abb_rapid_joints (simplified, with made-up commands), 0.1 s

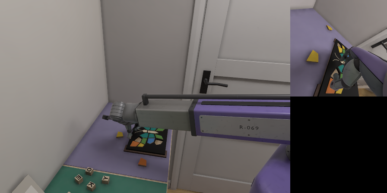R joints -24 76 173 -41 -82 92, 683 145 48, -7 -10 -99, 46 -88 6, 24, tips 16 18 106, 16 78 105, 6 36 87, -9 31 78, -18 32 70. Torso joints 701. Base. Camera 93 599 650, 66 -59 -47, -65 -76 2
MoveAbsJ [-23.8,76.2,173.5,-41.3,-82.0,92.4], v10, fine, tool0;
g_MoveTo 24.0;
Set_thumb [16.3,18.1,106.4];
Set_index [16.2,77.8,105.2];
Set_middle [6.4,36.4,86.8];
Set_ring [-8.8,31.5,78.3];
Set_little [-18.3,32.3,70.4];
Set_torso [701.0];
Set_base [0.0,0.0,0.0];

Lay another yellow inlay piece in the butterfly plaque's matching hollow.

MoveAbsJ [-23.6,76.5,166.6,-41.1,-79.5,89.5], v300, fine, tool0;
g_MoveTo 22.1;
Set_thumb [16.3,20.2,105.4];
Set_index [16.2,75.3,105.2];
Set_middle [6.1,36.1,86.6];
Set_ring [-8.9,31.2,77.6];
Set_little [-17.4,32.2,71.2];
Set_base [0.1,0.0,0.0];
